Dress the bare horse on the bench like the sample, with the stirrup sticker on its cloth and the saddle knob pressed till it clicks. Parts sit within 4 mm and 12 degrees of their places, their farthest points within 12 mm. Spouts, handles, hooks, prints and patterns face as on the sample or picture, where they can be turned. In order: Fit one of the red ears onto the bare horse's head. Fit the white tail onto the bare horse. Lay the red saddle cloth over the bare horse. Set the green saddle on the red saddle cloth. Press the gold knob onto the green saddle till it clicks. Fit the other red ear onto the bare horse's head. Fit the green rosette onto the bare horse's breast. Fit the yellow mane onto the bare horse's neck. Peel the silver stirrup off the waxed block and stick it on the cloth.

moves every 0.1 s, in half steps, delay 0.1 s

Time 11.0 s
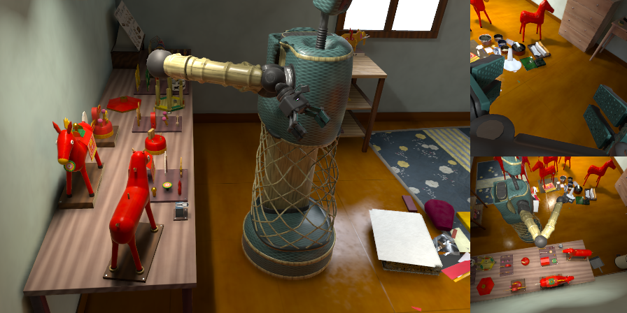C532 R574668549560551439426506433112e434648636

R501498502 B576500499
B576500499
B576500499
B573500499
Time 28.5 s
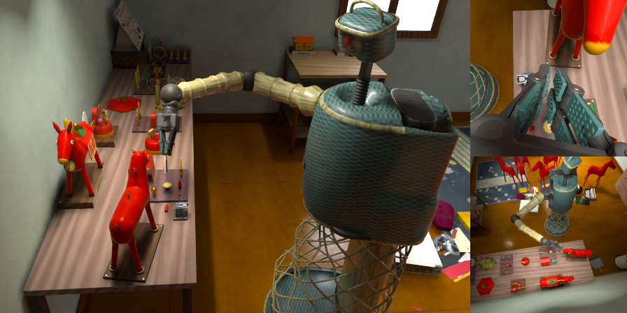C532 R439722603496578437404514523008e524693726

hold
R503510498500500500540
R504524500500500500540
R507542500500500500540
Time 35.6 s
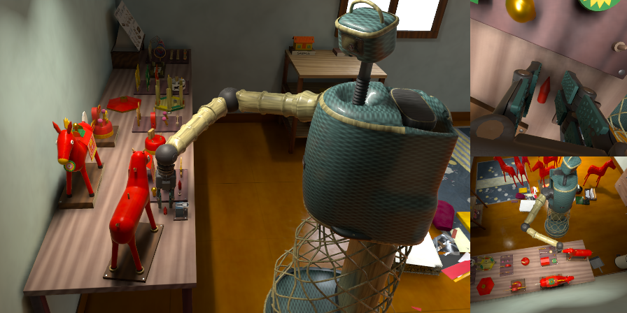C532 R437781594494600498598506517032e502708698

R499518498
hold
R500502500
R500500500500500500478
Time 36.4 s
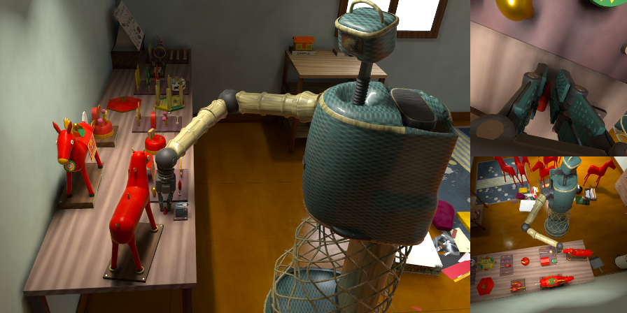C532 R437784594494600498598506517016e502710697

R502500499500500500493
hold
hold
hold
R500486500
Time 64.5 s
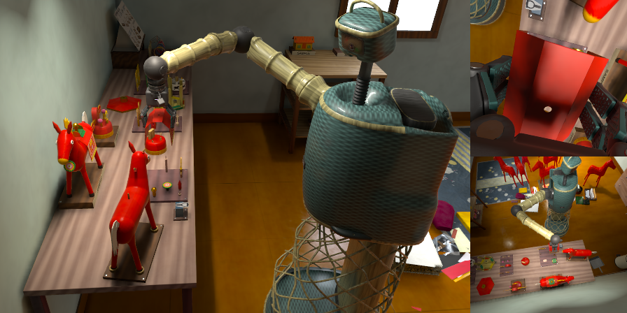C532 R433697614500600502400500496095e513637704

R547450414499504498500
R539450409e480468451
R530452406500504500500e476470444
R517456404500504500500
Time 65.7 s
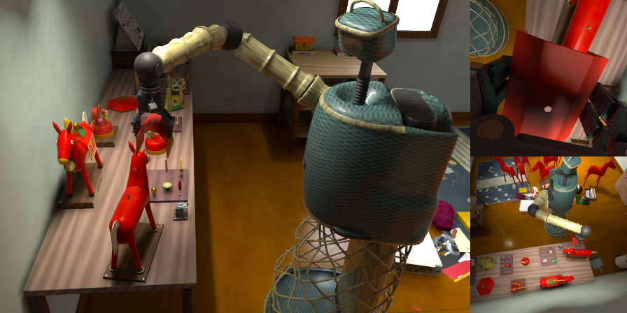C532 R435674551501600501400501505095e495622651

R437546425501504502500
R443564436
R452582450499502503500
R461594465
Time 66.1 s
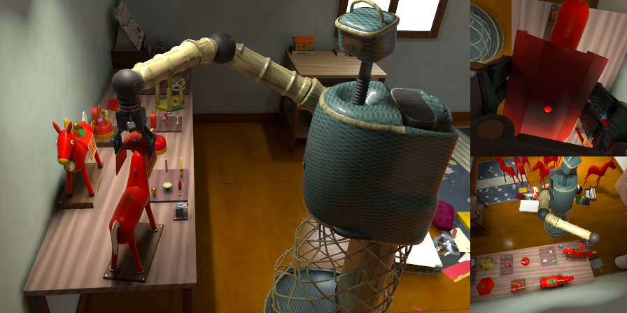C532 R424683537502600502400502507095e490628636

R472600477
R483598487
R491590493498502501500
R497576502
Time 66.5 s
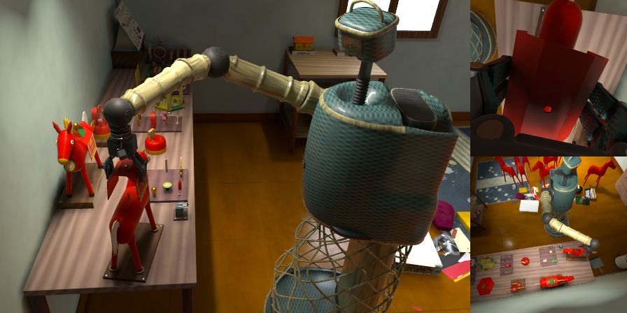C532 R418706530501600501400501508095e484641629

R499568503
R500562500
R502560499
R500548500
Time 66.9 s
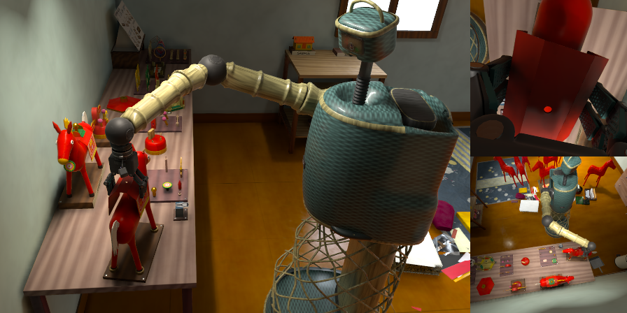C532 R417721531501600501400501509095e482648630

R501534502
hold
R502504499
hold
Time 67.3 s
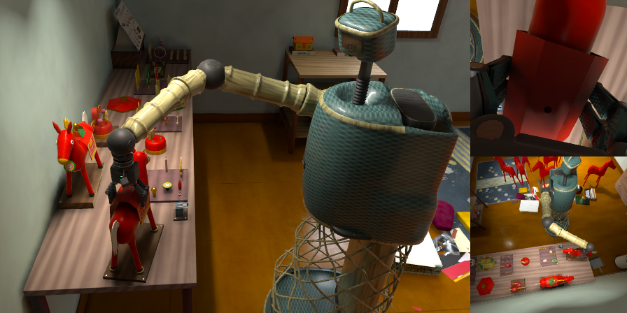C532 R417727531501600501400501509095e482650630

R500500500
hold
hold
R502502499499498498500
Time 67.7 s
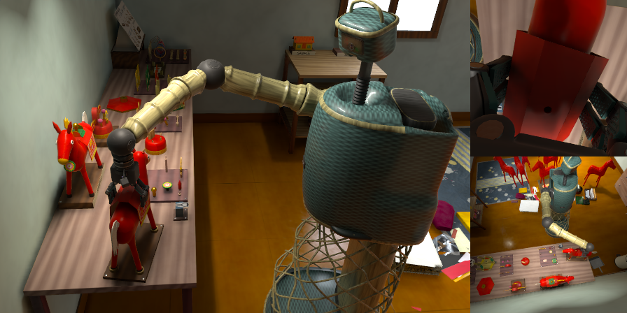C532 R417727531501600501400501509095e482650630

R502506499
R499510498499500498500
R499512498499500498500
R502514499
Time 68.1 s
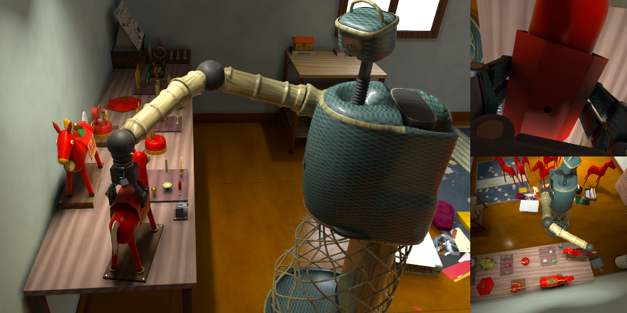C532 R417729530502600500400502508095e481652630

R500516500
R500518500
R500520500
R500518500
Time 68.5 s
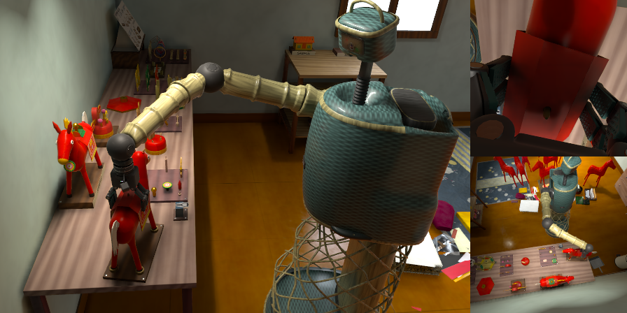C532 R417732530502600500400502508096e481653630

R501514502
R501508502
R500504500
hold
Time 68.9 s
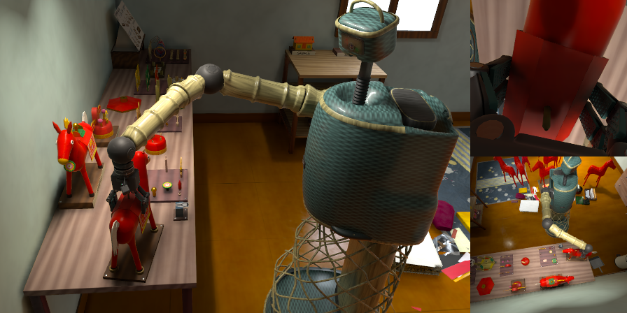C532 R417735531502600500400502508095e481655630

hold
R500500500500500500517
hold
hold
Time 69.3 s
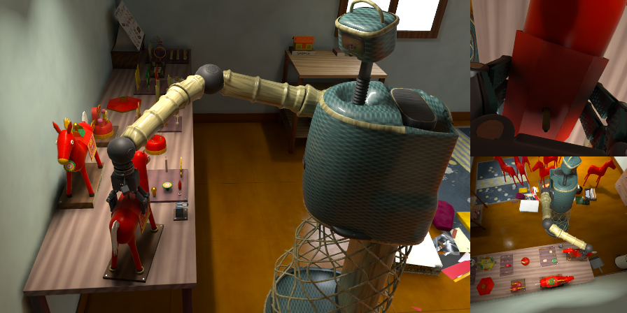C532 R417735531503600500400503508107e481655630

hold
R502498499
R502488499
R500472500
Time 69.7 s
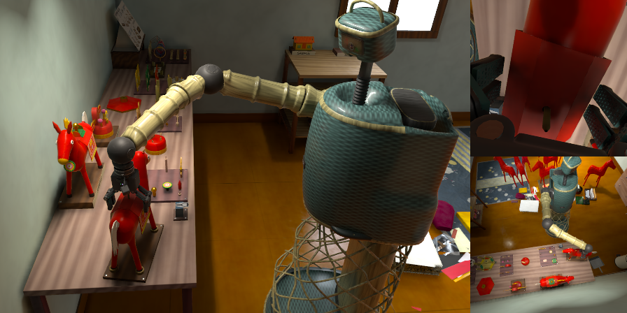C532 R417735531502600500400502508112e481655630

R502450499498502501500
R507434500498506501500
R525424499498512504500
R546428499494516506500
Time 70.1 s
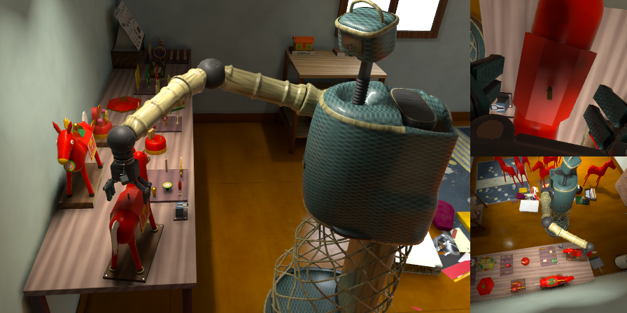C532 R420721531501600498401501513112e483647632

R572444504493522509500
R592466511493524509500
R602488519491526508500
R599504530491528508500
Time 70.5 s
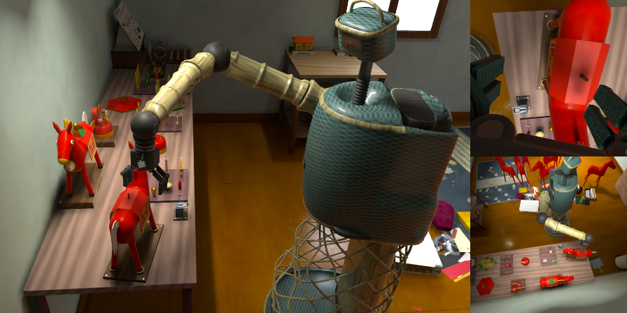C532 R438713533492599493405495530112e488635646

R589518548491530508500
R577526564489532509500
R551530579487532510500
R529534592489532509470
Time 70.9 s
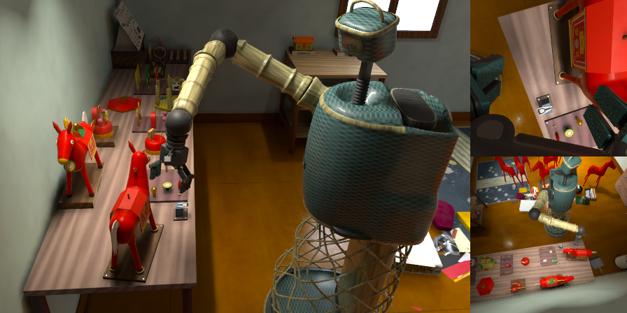C532 R453717543484598489413491549112e493629659

R508534600489532509500e536504593
R493534602489532509500e537510590
R480532600492530510500e534516585
R472530598492528510500
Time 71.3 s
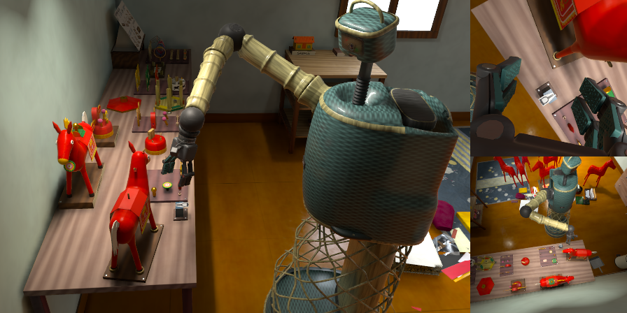C532 R452725568472595486430490571082e503629684

R465532595492528510500
R457532593492528510500
R453534590492528510500
R449536586492526510500
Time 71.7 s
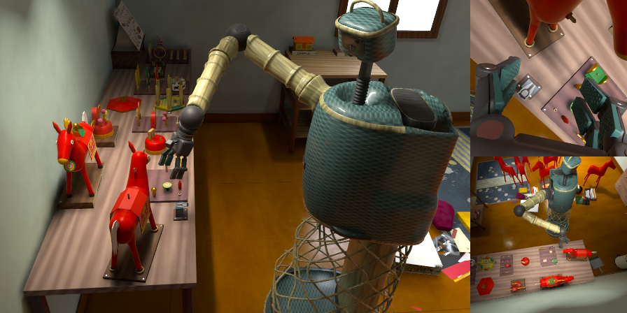C532 R444732588462591486448491585082e510635698

R444538582492528510500
R439540578492530510500e513542539
R431544568493530511500e503548528
R426552560491530512500
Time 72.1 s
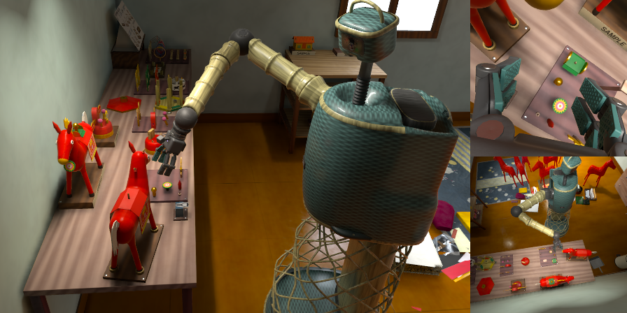C532 R430741605453588489467494594082e512644707

R425558546491528512500
R425562535493528511500
R432562519493524509500
R449560507495516508500
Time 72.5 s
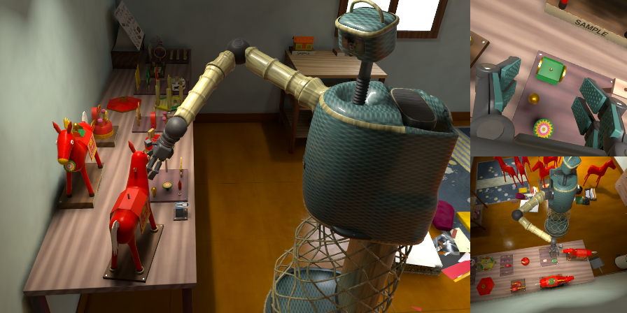C532 R416753613446584494486498599082e509652707

R469546499499508505500
R485530497499504503500
R495514496
hold
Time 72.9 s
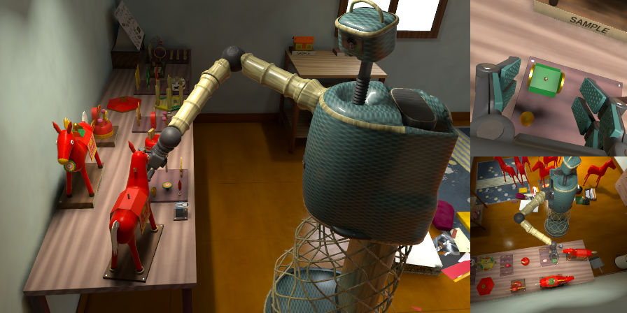C532 R410762613444582496492500600082e505660703

hold
hold
R497508499
R495516499500498500500
R495528499
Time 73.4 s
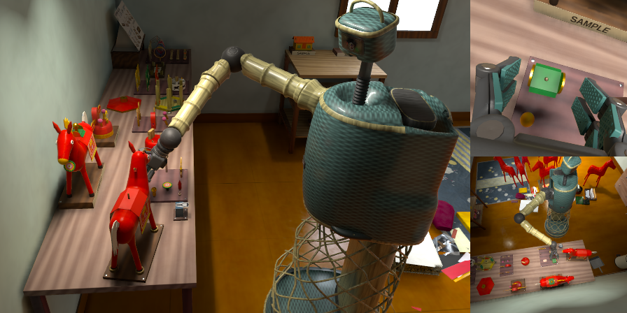C532 R410763613443582495492500600082e504661703

R495536499
R495536499
R493530500
R495520499
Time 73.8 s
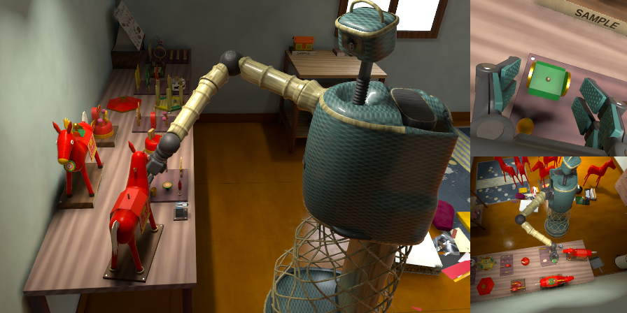C532 R408770613444582495491500600082e502666701

R499512498
hold
R500502500
R500500500500500500476
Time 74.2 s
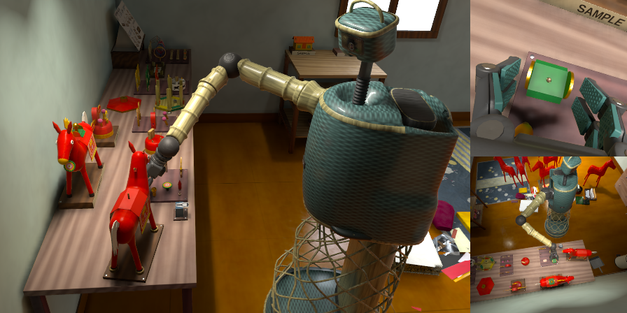C532 R408773613444582495491500600082e502667701

hold
hold
R501500497
hold
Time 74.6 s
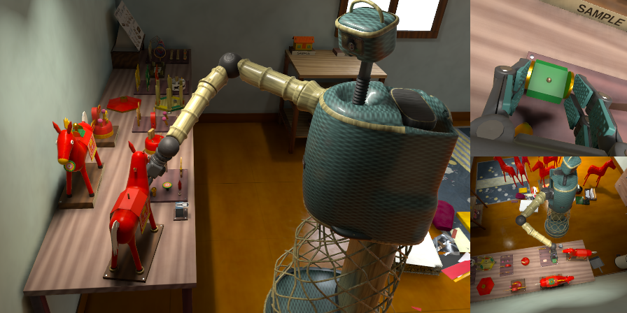C532 R408773613444582495491500600060e502667701

hold
R500500500
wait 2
R500490500
R500478500
R502468499
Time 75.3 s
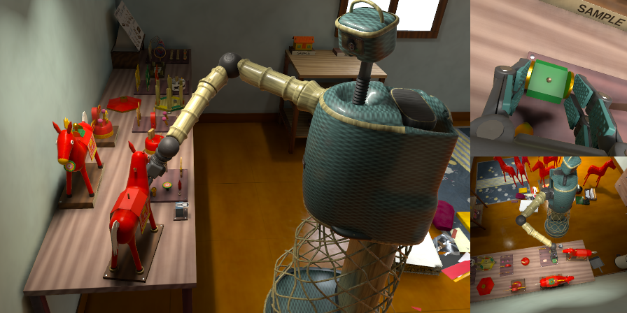C532 R408772613444582495491500600060e502665701

R503464498
R511452498500502500500
R523440496e518468515
R545430490500502500500e524466521
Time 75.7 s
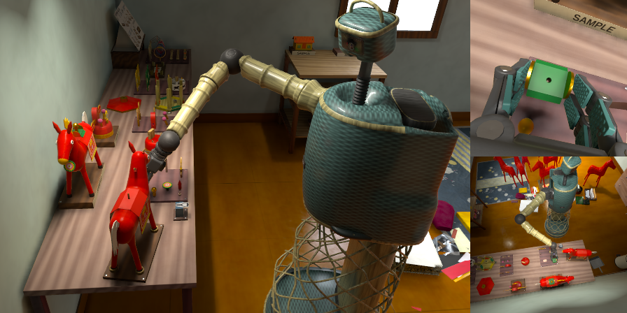C532 R409763613443582495492500600060e505659703

R564428483500504500500
R574432472502504499500
R576438464502504499500
R572438453500504500500
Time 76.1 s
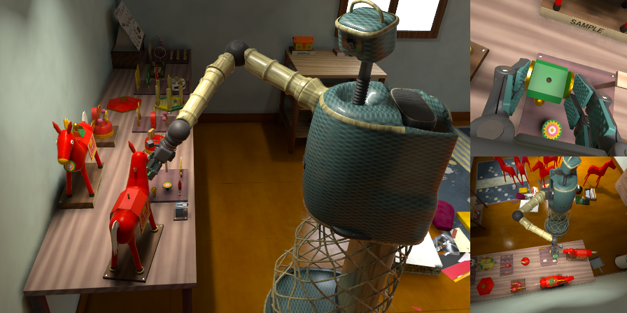C532 R423748608443582497494499600060e509651707

R567440444499504498500
R560442437501504497500
R553440429502504499500
R546440421500504500500
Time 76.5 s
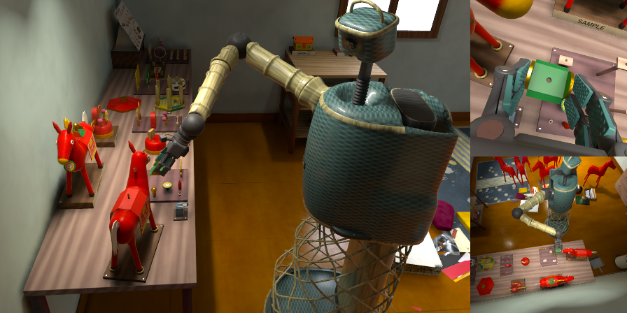C532 R436736598443582498496500600060e509644703

R540442418500504500500
R533442415499504498500e474464436
R525444413499504498500
R517446411500504500500
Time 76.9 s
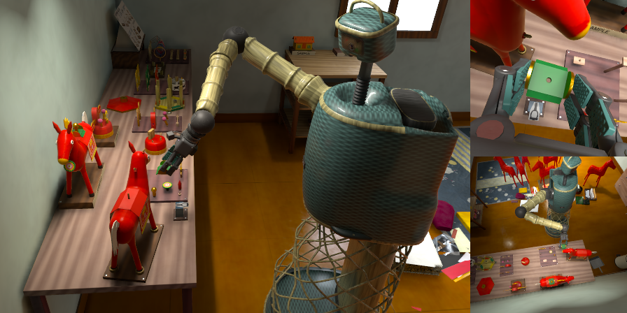C532 R445722579443582500500500600060e503633687

R512444410502504499500
R502444408500504500500
R493448409500504500500
R477452409500504500500
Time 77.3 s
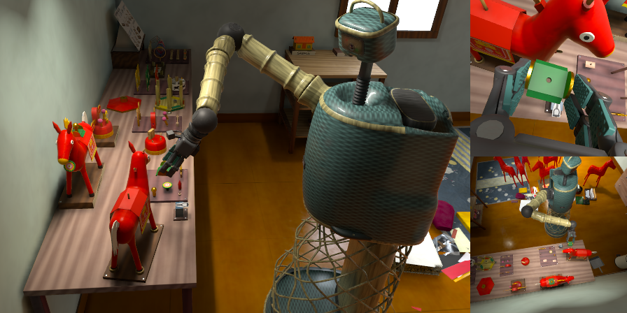C532 R447711562443582502503499600060e500626674

R461458411e476492416
R444468417498502501500
R431478427
R424492438499502503500
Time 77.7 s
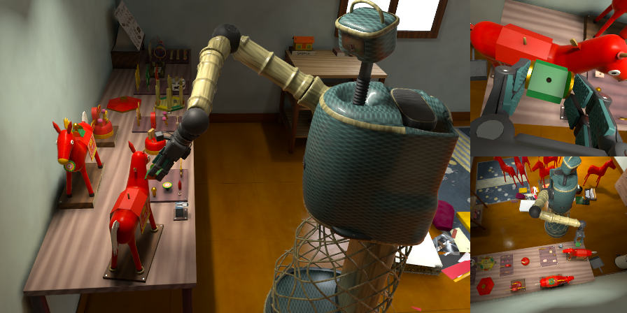C532 R440703543444583504505499600060e495624655

R424508450501502502500
R436530466500502500500
R454544481498502501500
R475542494
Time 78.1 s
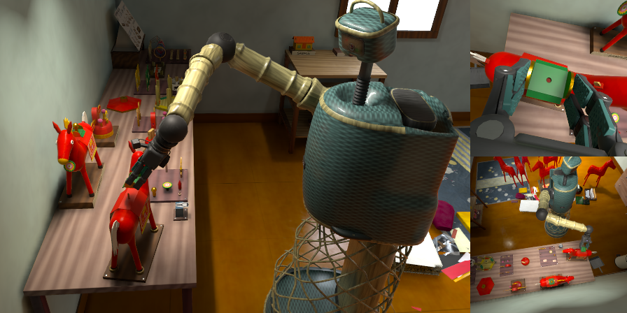C532 R425704531444583505507499600060e490628641

R492530498499500503500
R498516501
hold
hold
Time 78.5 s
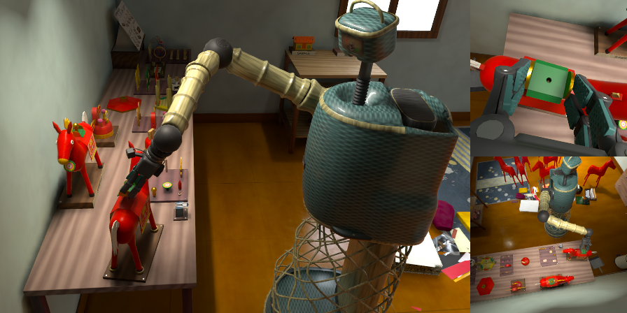C532 R421711530443582505508499600060e488632639

hold
hold
hold
R500506500
R502512499503502501500
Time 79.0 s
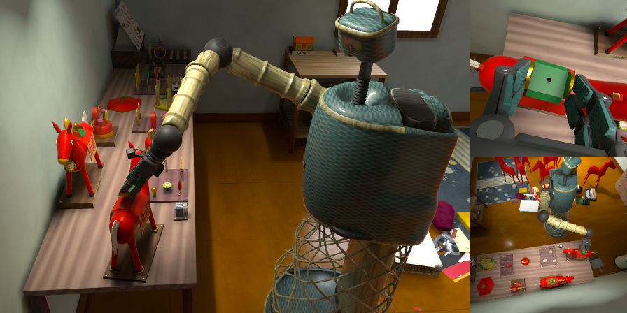C532 R421711530443582505508500600060e488632639

R502514499
R502512499
R501514502
R499514503
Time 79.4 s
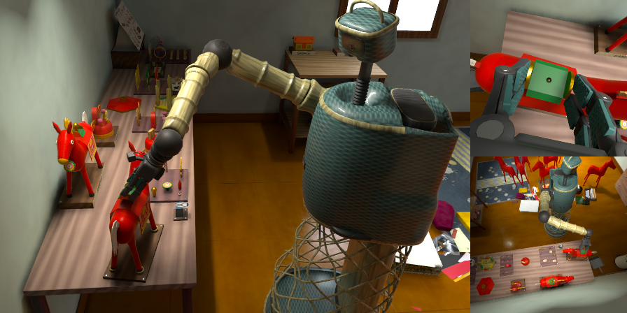C532 R422714530443582506509498600060e488633637

R500516500
R499518498
R500516500
R500514500
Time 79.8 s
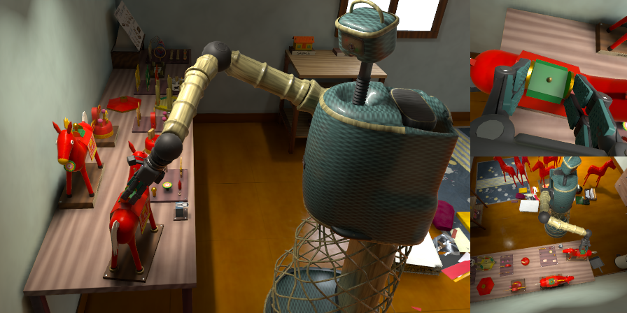C532 R421718530443582506509498600060e487635637

R500508500
hold
hold
hold
R500500500500500500512
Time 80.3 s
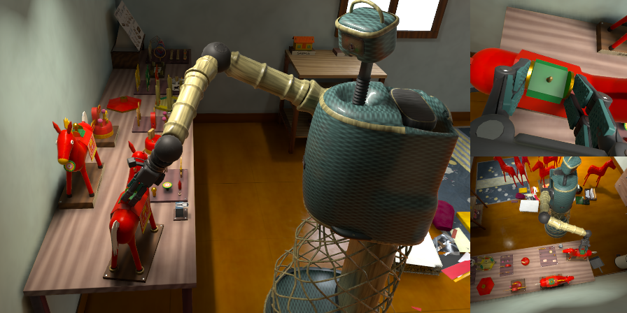C532 R421719530443582506509498600060e487635637

hold
hold
hold
R502498499
R504488500
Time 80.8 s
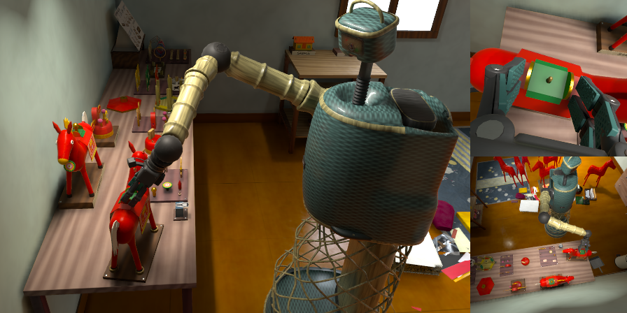C532 R421719531443582506509498600072e487635637

R509474499
R515456498
R522444501
R534448510500500496500
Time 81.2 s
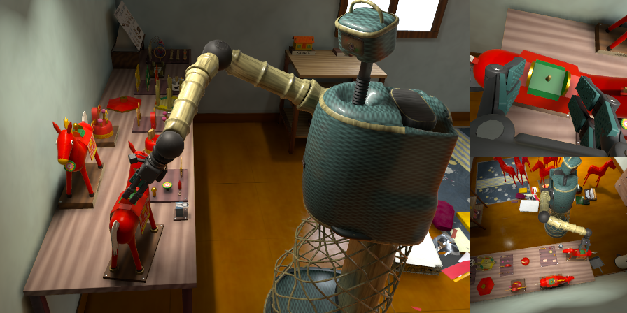C532 R424712530443582506509499600072e489630638

R548460523500498493500
R562482542500496488500e515488556
R569504562501496486500e513500573
R564524573500496484500
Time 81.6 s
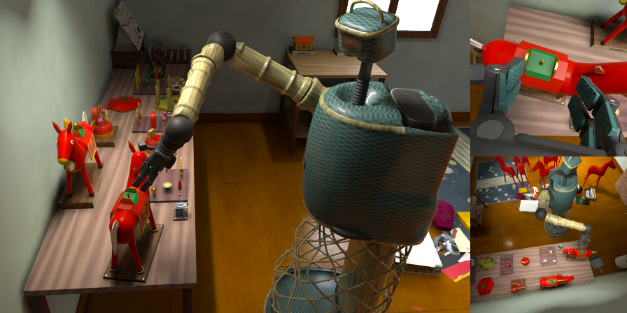C532 R435706537448585505507498600072e492627650

R558536582500496484500
R548544585501496483500
R539548589501496483474
R526550591500498484500
